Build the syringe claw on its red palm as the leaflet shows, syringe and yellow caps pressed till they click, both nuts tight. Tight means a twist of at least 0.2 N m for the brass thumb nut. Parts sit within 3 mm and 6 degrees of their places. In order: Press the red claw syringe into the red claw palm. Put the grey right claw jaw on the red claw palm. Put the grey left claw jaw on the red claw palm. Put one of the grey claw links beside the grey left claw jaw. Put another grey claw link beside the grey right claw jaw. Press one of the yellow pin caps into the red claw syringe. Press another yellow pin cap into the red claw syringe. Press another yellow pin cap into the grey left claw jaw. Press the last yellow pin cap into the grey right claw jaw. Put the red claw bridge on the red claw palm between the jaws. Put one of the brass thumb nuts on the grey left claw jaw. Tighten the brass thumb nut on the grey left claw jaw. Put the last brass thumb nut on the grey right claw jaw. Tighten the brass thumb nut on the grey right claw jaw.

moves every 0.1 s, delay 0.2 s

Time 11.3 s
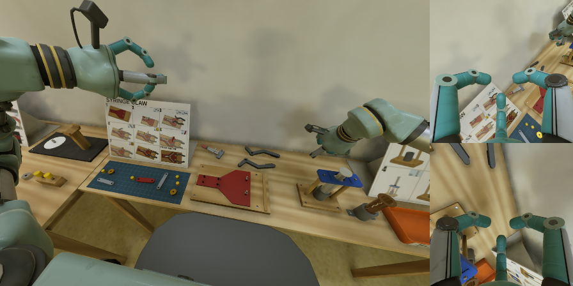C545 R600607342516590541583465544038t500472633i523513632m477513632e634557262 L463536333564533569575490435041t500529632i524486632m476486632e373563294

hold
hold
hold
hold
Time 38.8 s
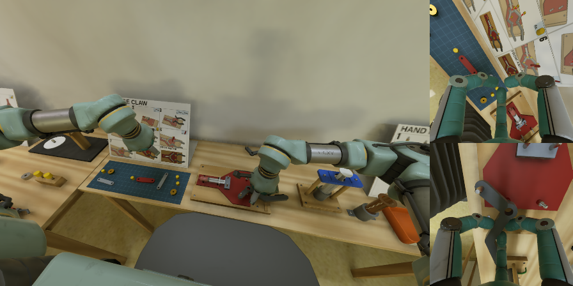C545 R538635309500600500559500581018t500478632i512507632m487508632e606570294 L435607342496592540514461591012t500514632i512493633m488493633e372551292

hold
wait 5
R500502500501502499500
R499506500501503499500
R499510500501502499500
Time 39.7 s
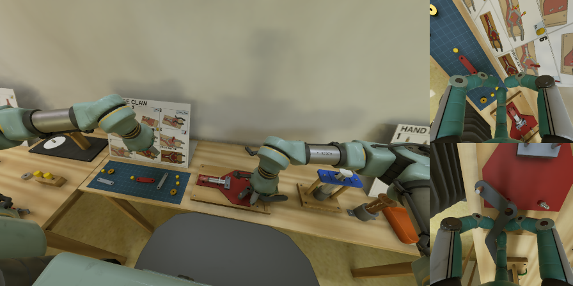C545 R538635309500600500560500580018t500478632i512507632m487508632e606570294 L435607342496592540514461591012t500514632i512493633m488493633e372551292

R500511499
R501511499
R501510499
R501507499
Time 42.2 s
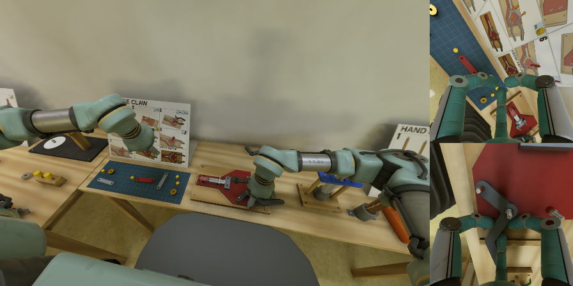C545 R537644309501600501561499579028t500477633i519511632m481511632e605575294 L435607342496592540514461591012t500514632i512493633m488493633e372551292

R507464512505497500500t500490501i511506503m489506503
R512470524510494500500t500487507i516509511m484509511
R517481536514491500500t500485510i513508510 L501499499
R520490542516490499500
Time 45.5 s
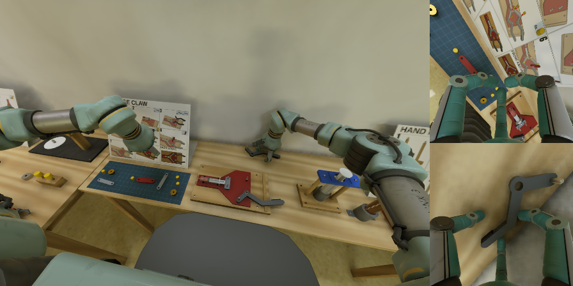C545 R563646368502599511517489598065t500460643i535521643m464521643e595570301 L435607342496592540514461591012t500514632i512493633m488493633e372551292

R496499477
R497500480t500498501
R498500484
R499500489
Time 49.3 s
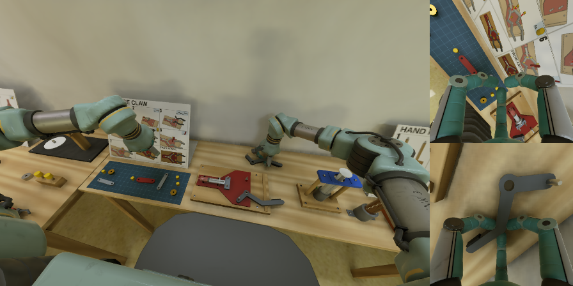C545 R561650362500600504510496599018t500481632i514509632m486509632e594571301 L435607342496592540514461591012t500514632i512493633m488493633e372551292

R501501499
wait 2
R500488498
R500475496502500500500
R497463489508500499500t500504498i497497498m503495497
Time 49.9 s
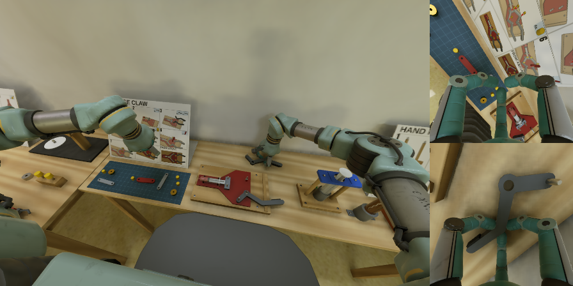C545 R561650362500600503510497599018t500481632i514509632m487509632e595570301 L435607342496592540514461591012t500514632i512493633m488493633e372551292

R493462480515499499500
R488463469519499500500
R484466463519498500500
R481476458509498500500
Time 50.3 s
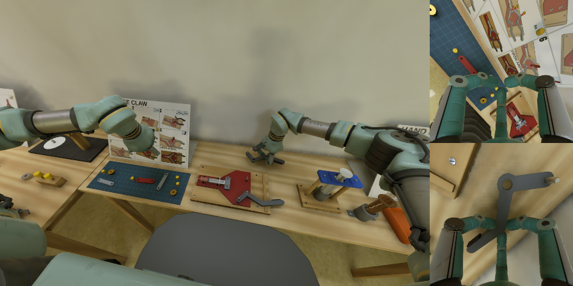C545 R559638357501599516509484598018t500481633i514508632m487508632e606562294 L435607342496592540514461591012t500514632i512493633m488493633e372551291

R480488457497498501500e505497496
R483496465488499501500e496498504
R487500474485499500500
R491501482486499500500i498497499m502495498
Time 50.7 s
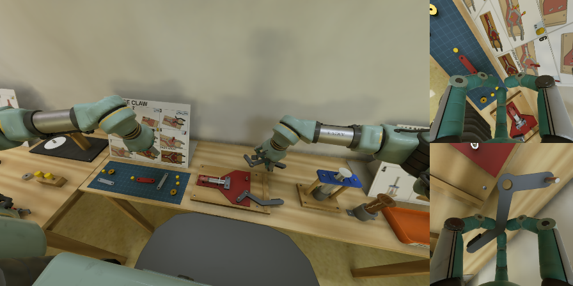C545 R552630343500597525508475597018t500481633i514508632m487508632e610559292 L435607342496592540514461591012t500514632i512493633m488493633e372551292

R494501485487499500500
R496506489491499501500
R498512492494499500500
R499513496497500500500
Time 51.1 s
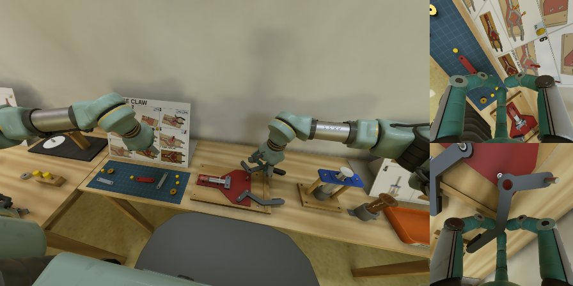C545 R549630335500600507506493600018t500481633i514508632m487508633e607557294 L435606342496592540514461591012t500514632i512493633m488493633e372551292

R500509498
R500504499
hold
Rt500504497i499496498
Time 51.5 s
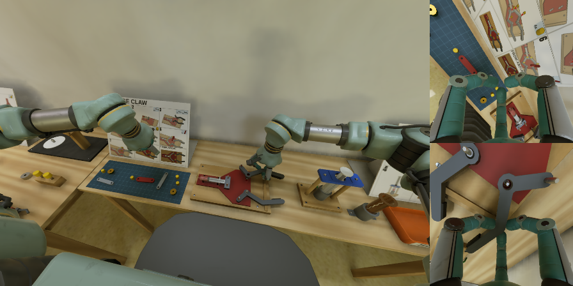C545 R548634334500600503506497600018t500481633i514508633m486508633e606559295 L435606342496592540514461591012t500514632i512493633m488493633e372551292

R501499498
hold
hold
hold
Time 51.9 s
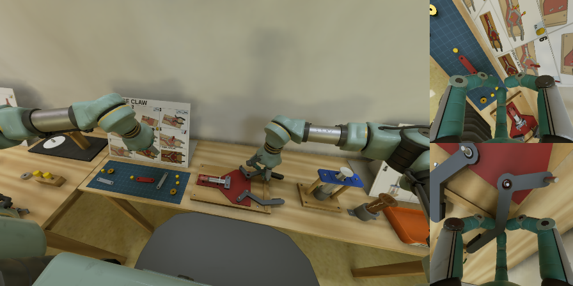C545 R548635334500600503506497600018t500480633i514508632m487508633e606559295 L435606342496592540514461591012t500514632i512493633m488493633e372551292

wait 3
R501501500499502502500
R502503501498503503500
R502507501498503503500
R501510500
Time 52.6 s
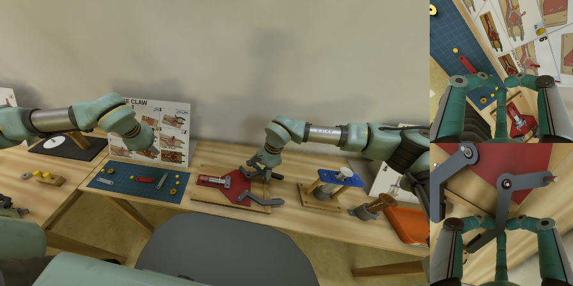C545 R548635334499600502508498600018t500480633i514508632m487508633e606560294 L435606342496592540514461591012t500514632i512493633m488493633e372551292

R500512499
R500511499
R500507499
R501505498
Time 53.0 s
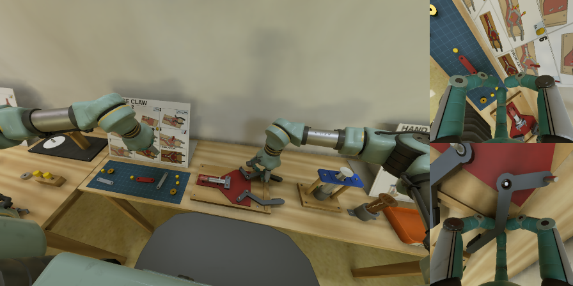C545 R548640335497600501510499600018t500480633i514508632m487508633e606563294 L435606342496592540514461591012t500514632i512493633m488493633e372551292

hold
hold
hold
R500501499t500508496i497496497m504495496
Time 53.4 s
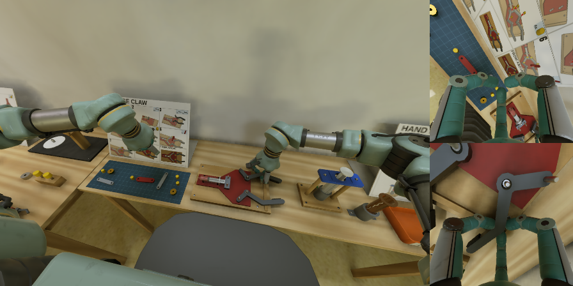C545 R548641334497600501509499600018t500480633i514508632m487508633e606564294 L435606342496592540514461591012t500514632i512493633m488493633e372551292

R500503499t500513492i489491491m511490490
R500504499t500519486i481487482m519486481
R501502499t500516489i483488486m517488485
Rt500506496i495495496m505495496
Rt500499500i504499501m495500502
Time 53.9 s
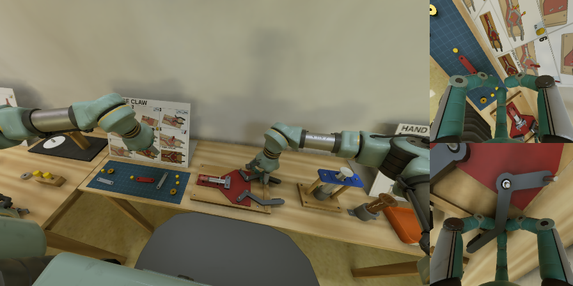C545 R548643334497600501509499600015t500480633i511508631m491509631e606565294 L435606342496592540514461591012t500514632i512493633m488493633e372551292

Rt500498500i506500501m493501502
Rt500497500i507501501m492502502
Rt500496500i506502501m494502501
Ri504502500m495502500
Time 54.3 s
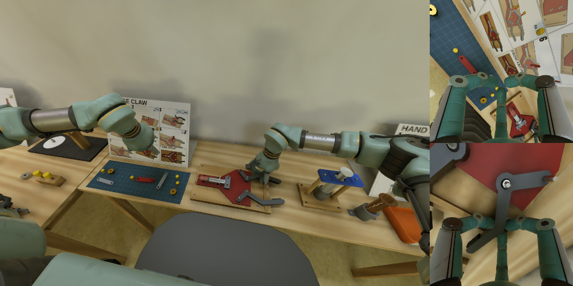C545 R548643334497600501509499600021t500478633i515508632m486509632e606565294 L435606342496592540514461591012t500514632i512493633m488493633e372551292

Rt500500499i503502500m496501500
hold
Rt500502500
R500497499 L501499498500501500500t500504500i504498500m496498500
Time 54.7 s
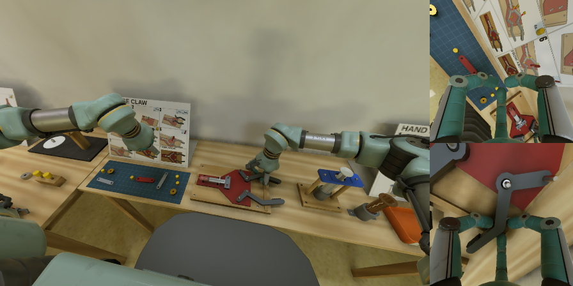C545 R548643334497600501509499600029t500477632i519511632m481511633e606565294 L435606342496592540514461591012t500514632i512493633m488493633e372551292

R500485499 L501502497499506502500t500512501i510494500m490494500
R502471499501500500500 L501505496497511505500
R510463501504503499500 L501508495496516507500t500507500
R519466502508506498500 L502509494496519507500
R528475503513508498500 L502510493496520507500
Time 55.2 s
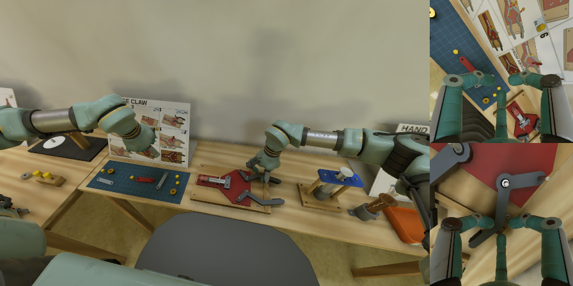C545 R549636334497600502510498600029t500478633i519511632m481511633e607560293 L435608341496592538524464590032t500525633i520488633m479488633e372551292

R533484504515509498500 L502510493496520507500
R536490505516510498500 L502510494496520507500
R537491506516511498500 L502510494495520507500
R541490507516512498500e525505473 L502510494495520506500
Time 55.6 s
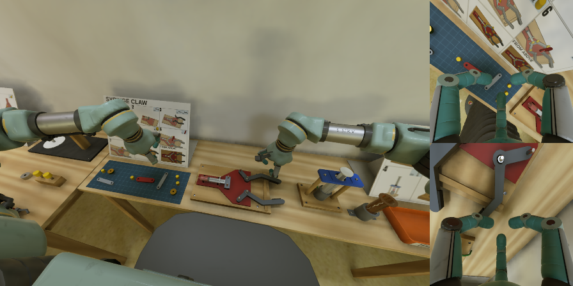C545 R559628337501598519520481596029t500478633i519511632m481511633e617556286 L435612339497594534550472582035t500526633i522487633m478487633e372551292

R545489508515513499500 L502510494496520506500
R550488509512514500500 L502510494496520506500
R552487510509514500500 L502510494496521506500
R550487510506514500500 L502510494495521505500e504498505
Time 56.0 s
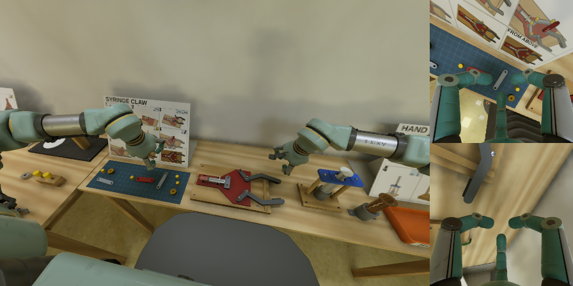C545 R575624341507592537534463586029t500478633i519511632m481511633e627557274 L436616337497596529572482567035t500526633i522487633m478487633e373552293

R545489509504513501500 L501511494495520504500
R536490508502510501500 L501510494495520504500
R528494505501508501500 L500512494494520504500
R518494503501505500500 L501510494494521503500
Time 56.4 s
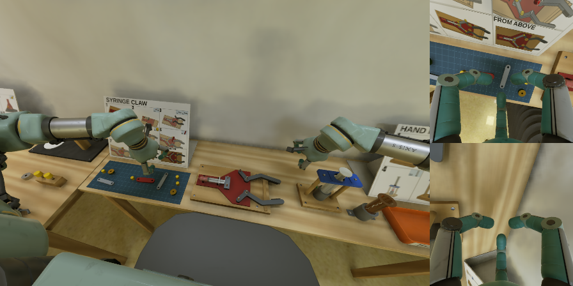C545 R594621345513590542549457576029t500478633i519511632m481511633e631557267 L436622335498597523589491546035t500526633i522487633m478487633e374553294

R511496502501503500500 L501510494493520503500
R505497500 L501509494493520503500
L501509495493520502500
R500499499 L501510495493520501500
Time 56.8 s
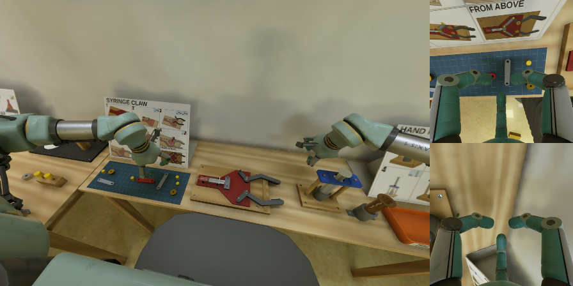C545 R600620347515589542554457572029t500478633i519511632m481511633e632557265 L437627333499599515598498521035t500526633i522487633m478487633e375553296

L501510495494519501500
L501508495494517501500
L501507496495515500500
L501509496496513500500
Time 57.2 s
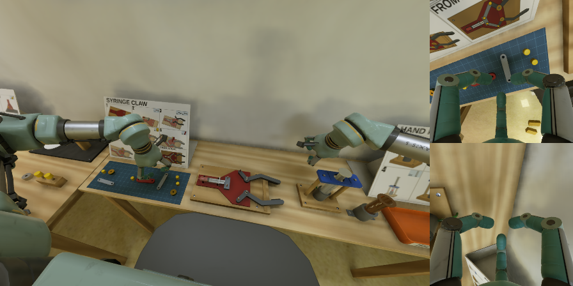C545 R601620347515589542554457572029t500478633i519511632m481511633e632557265 L437631331499600507600501495035t500526633i522487633m478487633e376554298

L501511496497511500500
L500514497497507500500
L500515498498504500500
L500513499
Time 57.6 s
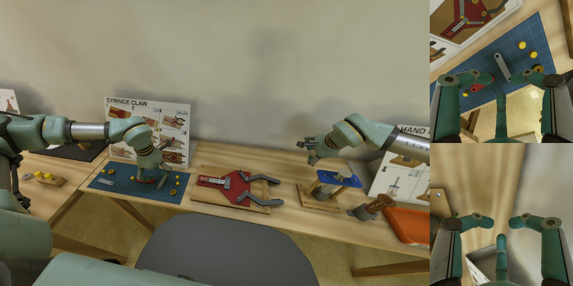C545 R600620347515589542554457572029t500478633i519511632m481511633e632557265 L438635330500600501598500478035t500526633i522487633m478487633e377555299

L500509499
hold
hold
hold
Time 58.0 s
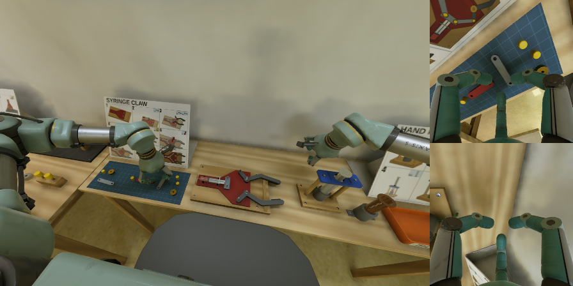C545 R600620347515589542554457572029t500478633i519511632m481511633e632557265 L438640329500600500597500476035t500526633i522487633m478487633e378557300

hold
hold
hold
L499499500
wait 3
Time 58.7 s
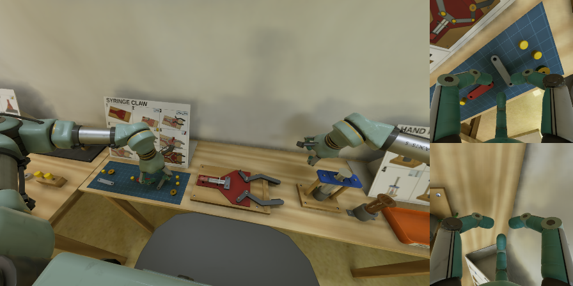C545 R600620347515589542554457572029t500478633i519511632m481511633e632557265 L437640330500600500597500476035t500526633i522487633m478487633e378557300

L500509499
L499518499500501500500e505508505
L499522499e506508506
L499518500
L500512499
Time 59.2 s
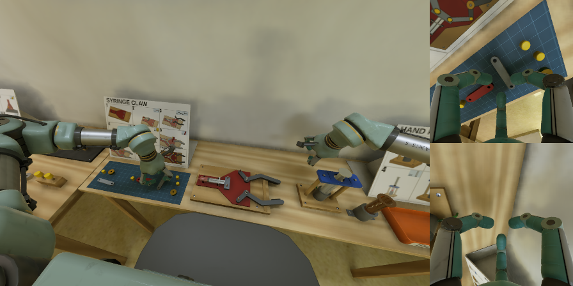C545 R600619347515589542554457572029t500478633i519511632m481511633e632557265 L437645330500600499597500475035t500526633i522487633m478487633e379559301

L500507499
L500503499
hold
hold
